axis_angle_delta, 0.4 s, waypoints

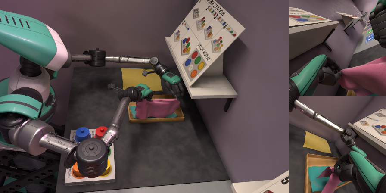R 548 89 921, 20 29 -93, 53 77 36, 0, tips 18 47 121, 22 59 126, 4 56 125, -13 53 123, -28 54 110. L 737 99 923, 34 -45 -82, -47 67 -57, 0, tips 16 -45 122, 21 -58 126, 3 -57 125, -13 -51 122, -28 -53 109. Base. Camera 389 -815 1694, 15 76 -64, 99 -11 10

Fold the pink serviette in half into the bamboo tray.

right position: -0.1 -2.5 0.0; rotation: 1.00 0.01 0.02 0.5; thumb: 0.0 1.0 -0.4; index: -0.1 -1.3 -0.5; middle: 0.0 -0.4 -0.2; ring: 0.0 -0.2 -0.1; little: 0.0 0.0 0.0
left position: 0.1 -2.6 0.0; rotation: -0.65 -0.75 0.10 0.1; thumb: 0.1 -1.3 -0.6; index: -0.1 1.4 -0.5; middle: 0.1 0.6 -0.3; ring: 0.0 0.0 0.0; little: 0.0 0.0 0.0
base: 0.0 0.0 0.0
